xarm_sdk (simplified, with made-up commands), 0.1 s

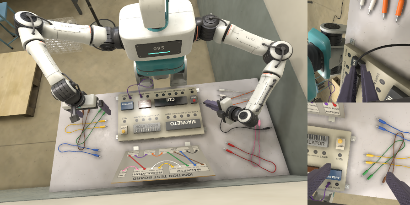R 383 -333 260, 0 0 -100, 0 -100 0, 128. L 329 243 113, -58 -39 -72, 65 32 -69, 10. Base. Camera 653 -1 1017, -37 -6 -93, 6 99 -9
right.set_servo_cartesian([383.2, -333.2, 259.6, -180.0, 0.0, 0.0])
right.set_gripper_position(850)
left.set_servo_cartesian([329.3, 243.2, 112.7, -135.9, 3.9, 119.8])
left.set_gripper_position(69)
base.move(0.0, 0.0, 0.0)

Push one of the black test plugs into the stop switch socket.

right.set_servo_cartesian([383.1, -333.3, 259.3, -180.0, 0.0, 0.0])
left.set_servo_cartesian([311.4, 235.1, 114.6, -135.5, -7.1, 133.1])
left.set_gripper_position(0)
